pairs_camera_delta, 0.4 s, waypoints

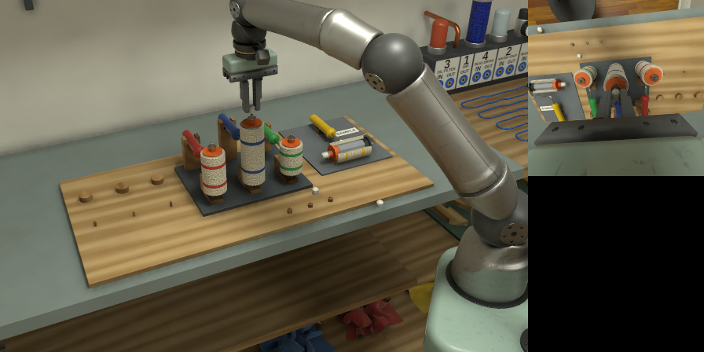R -29 -158 1311, 1 84 54, -91 23 -34, 15. Base. Camera 825, -1 -84 -54

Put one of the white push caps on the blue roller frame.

position x=+1 y=+8 z=+6 grip=-7 | base forward=+0 left=+0 turn_left=+0.0
